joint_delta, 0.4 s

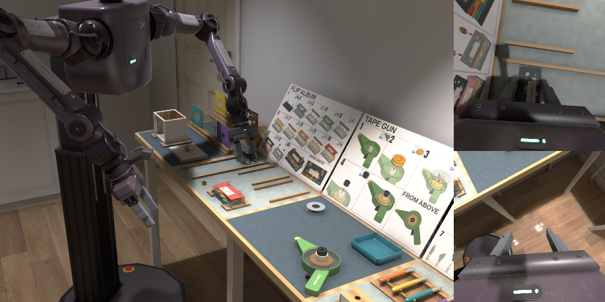R joints 24 110 -69 119 -14 1 -98, 372 -432 145, 47 17 -87, 35 -94 0, 71. L joints 70 70 -117 104 -21 -10 -109, 427 285 19, 32 -27 -91, -67 -75 -1, 50. Torso joints 819. Camera 899 -1435 771, -29 88 -38, 95 31 0

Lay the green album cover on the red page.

L505505503506491500501497
